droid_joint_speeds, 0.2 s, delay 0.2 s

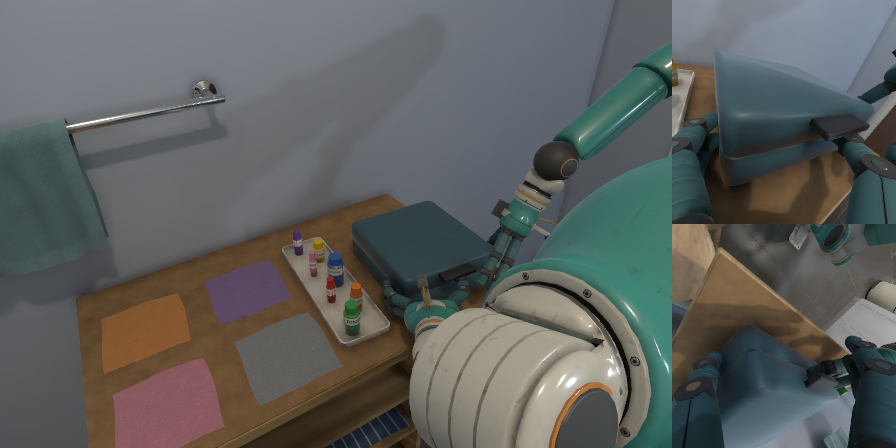R joints 120 88 -124 138 80 -24 -57, 361 -159 53, 11 51 -85, -64 69 33, 126, tips 0 -78 144, 12 74 146, -12 74 147. L joints 2 -3 -27 127 -156 35 -113, 401 -48 48, 74 -65 -18, -61 -76 21, 117, tips 0 58 146, 12 -75 143, -12 -77 142. Torso joints 407. Camera -40 427 593, 71 -45 -54, -56 -83 -5

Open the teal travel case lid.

[0.00, 0.00, 0.00, 0.00, -0.01, 0.00, 0.00, 0.05, 0.000, 0.009, 0.000, 0.000, 0.000, 0.000, 0.000, 0.000, 0.000, -0.04, -0.01, -0.01, 0.00, 0.03, -0.06, 0.01, 0.18, 0.000, 0.000, 0.000, 0.000, 0.000, 0.000, 0.000, 0.000, 0.000, 0.000]
